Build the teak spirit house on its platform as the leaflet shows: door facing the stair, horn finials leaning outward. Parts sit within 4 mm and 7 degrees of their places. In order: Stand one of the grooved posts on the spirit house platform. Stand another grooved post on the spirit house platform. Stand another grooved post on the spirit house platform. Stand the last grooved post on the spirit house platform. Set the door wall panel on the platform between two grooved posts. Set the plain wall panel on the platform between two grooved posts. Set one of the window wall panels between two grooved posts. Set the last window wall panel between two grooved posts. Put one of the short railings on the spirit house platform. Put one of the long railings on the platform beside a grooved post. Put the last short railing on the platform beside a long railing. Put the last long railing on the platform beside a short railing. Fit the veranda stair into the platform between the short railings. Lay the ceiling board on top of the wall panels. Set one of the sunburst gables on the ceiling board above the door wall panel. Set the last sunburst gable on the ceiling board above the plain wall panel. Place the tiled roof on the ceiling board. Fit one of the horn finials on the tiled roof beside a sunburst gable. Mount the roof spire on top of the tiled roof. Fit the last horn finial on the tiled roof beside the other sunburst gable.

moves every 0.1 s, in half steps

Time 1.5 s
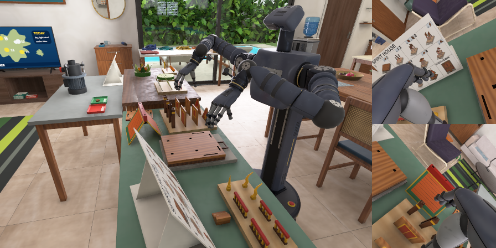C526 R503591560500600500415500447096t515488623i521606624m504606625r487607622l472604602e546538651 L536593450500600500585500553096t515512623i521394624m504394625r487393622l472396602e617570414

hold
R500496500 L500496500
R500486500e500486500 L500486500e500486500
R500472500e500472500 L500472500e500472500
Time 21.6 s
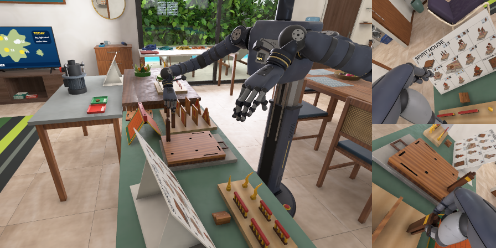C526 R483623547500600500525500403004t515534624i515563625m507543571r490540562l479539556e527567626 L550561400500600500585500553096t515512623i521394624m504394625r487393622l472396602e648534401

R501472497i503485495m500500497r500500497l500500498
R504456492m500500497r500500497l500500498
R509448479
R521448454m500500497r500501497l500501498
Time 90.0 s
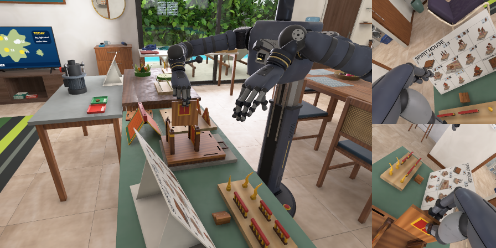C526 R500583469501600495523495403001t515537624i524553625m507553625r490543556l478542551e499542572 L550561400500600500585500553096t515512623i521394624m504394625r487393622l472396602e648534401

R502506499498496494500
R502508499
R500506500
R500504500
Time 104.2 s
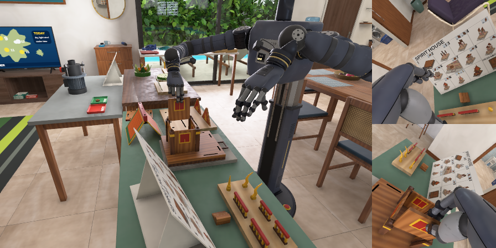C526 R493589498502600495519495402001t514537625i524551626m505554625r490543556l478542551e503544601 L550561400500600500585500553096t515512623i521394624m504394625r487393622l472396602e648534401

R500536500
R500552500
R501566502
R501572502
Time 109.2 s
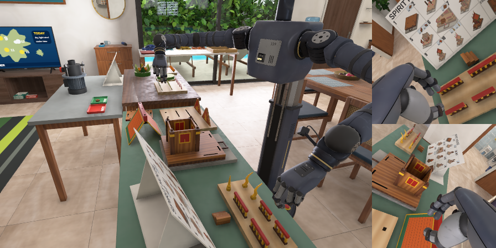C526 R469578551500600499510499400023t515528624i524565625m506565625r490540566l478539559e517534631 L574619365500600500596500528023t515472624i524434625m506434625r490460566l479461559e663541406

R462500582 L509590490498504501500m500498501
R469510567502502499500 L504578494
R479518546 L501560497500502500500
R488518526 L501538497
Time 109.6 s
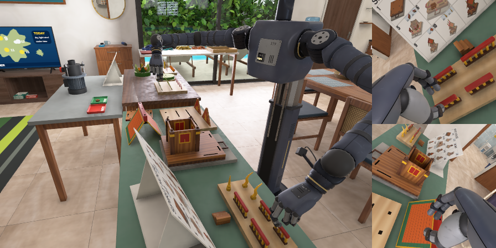C526 R463581563500600499508499400023t515528624i524565625m506565625r490540566l478539559e520532635 L575634364500600500597500526025t515473624i524434625m506433625r490460566l478461560e658549406

R495510510 L501516497
hold
hold
hold
hold
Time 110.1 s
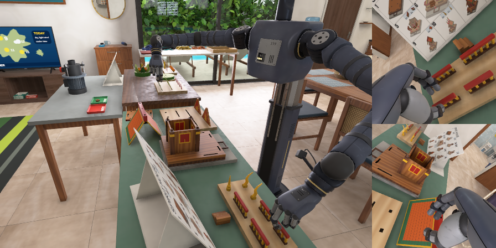C526 R463581564500600499508499400023t515528624i524565625m506565625r490540566l478539559e520533635 L575635364500600500597500526025t515473624i524434625m506433625r490460566l478461560e658550406

L501516502
L501532502
L501534502
L502526499
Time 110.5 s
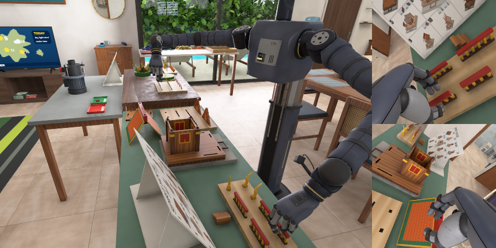C526 R463581564500600499508499400023t515528624i524565625m506565625r490540566l478539559e520533635 L575640364500600500597500526025t515473624i524434625m506433625r490460566l478461560e656553407

L502514499
hold
hold
Lt500496500i500504500m500504500
Lt500495500i500505500m500505500
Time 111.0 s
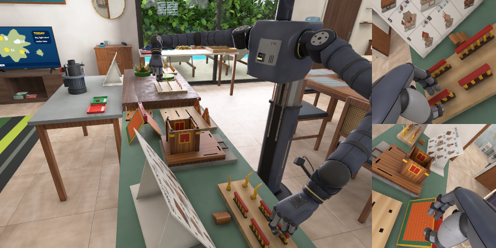C526 R463581564500600499508499400023t515528624i524565625m506565625r490540566l478539559e520533635 L575642364500600499597500526021t515471624i524435625m506435625r490460566l478461560e656554407

Li500505500m500505500
Lt500496500i500505500m500505500
R500500500 Lt500497500i500505500m500505500
Lt500497500i500505500m500505500
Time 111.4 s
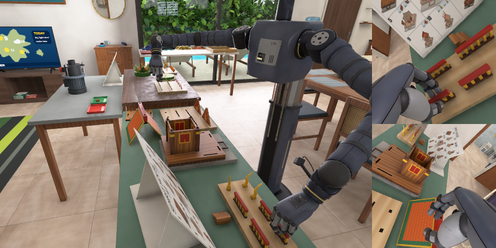C526 R463581564500600499508499400023t515528624i524565625m506565625r490540566l478539559e520533635 L575642364500600499597500526010t515466624i524442625m506441625r490460566l478461560e656554407

Lt500496500i500505500m500505500
Li500505500m500505500
Lt500499499i500501499m500501499
Lt500491497i499504498m500504497r500500499l500500499
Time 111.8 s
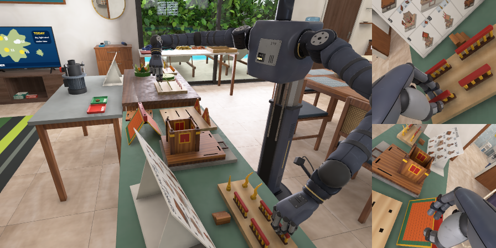C526 R463581564500600499508499400023t515528624i524565625m506565625r490540566l478539559e520533635 L575641364500600499597500526007t515467625i524444626m506444626r490460566l478461560e656554407

Lt502482494i498507497m500507496r500500497l501500497
Lt502478492i498510496m499509495
L498498501t502480492r500500497l501499497
L498486501t502480492i498511496m499510495r500500497l501499497
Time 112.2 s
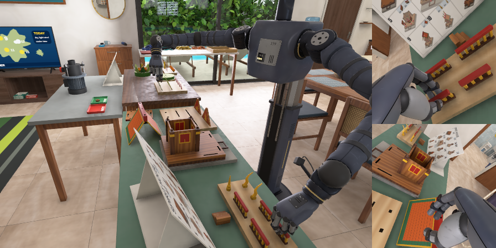C526 R463581564500600499508499400023t515528624i524565625m506565625r490540566l478539559e520533635 L575641364500600500597500526005t515464624i524444625m505444625r490460563l479460556e656554407

L501470502r500500497
L501448504r500500497l500500498
L498432511r500500497l500500498
L490420531
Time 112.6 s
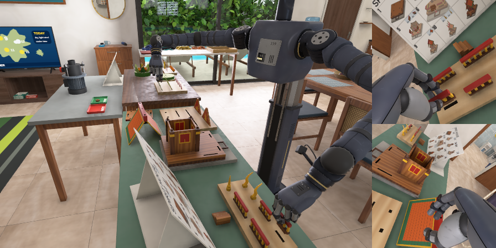C526 R463581564500600499508499400023t515528624i524565625m506565625r490540566l478539559e520533635 L575629366500600499597500526004t515464624i524445625m506444625r490460559l479460553e660548406

L483414553r500499497l500499498
L480422573
L476434586
L473446595
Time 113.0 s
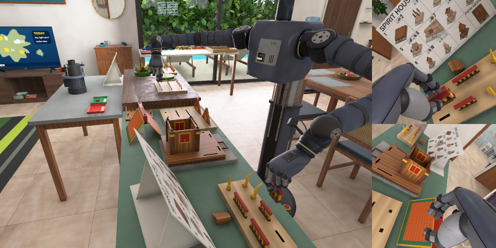C526 R463581564500600499508499400023t515528624i524565625m506565625r490540566l478539559e520533635 L570614382500600499597500526004t515464624i524445625m506444625r490459557l479459552e666540406

L471456600500502500500r499499499l500499499
L470466603
L470472603e488502496
L469478605m500510496r500498499e476510494
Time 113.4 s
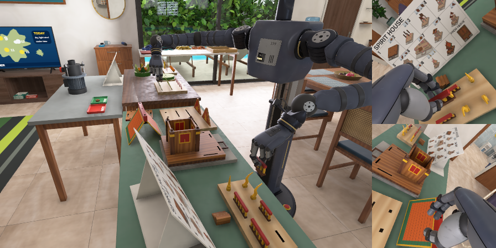C526 R463581564500600499508499400023t515528624i524565625m506565625r490540566l478539559e520533635 L564607404500600498597501525004t515464624i524445625m506444625r490458556l478458551e666539406

L468484608
L470490609502502499500
L470494609
L470498609
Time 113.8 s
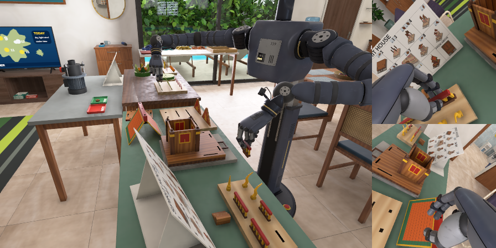C526 R463581564500600499508499400023t515528624i524565625m506565625r490540566l478539559e520533635 L557605427500600499597500524004t515464624i524445625m507444625r490457556l478458551e658545405

L468502608502500499500
L468508608502502499500
L469516607e416558516
L471522607e415560523
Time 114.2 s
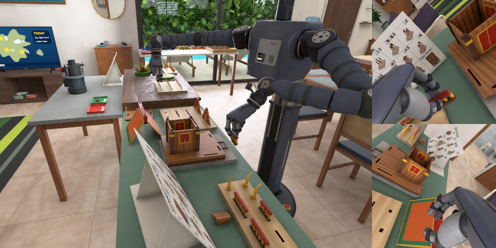C526 R463581564500600499508500400023t515528624i524565625m506565625r490540566l478539559e520533635 L551607450500600500597500524004t515464624i524445625m507444626r490457556l478458551e642557407

L471528605e414564534
L472540602e420566543
L473550595
L478562579t503480493
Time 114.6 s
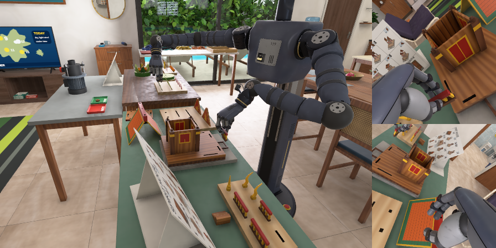C526 R463581564500600499508500400023t515528624i524565625m506565625r490540566l478539559e520533635 L545616471500600500597500523004t515464624i524445625m507444626r490457556l478458551e625571416

L482568562
L490564538
L496550518501502502500
L500530504
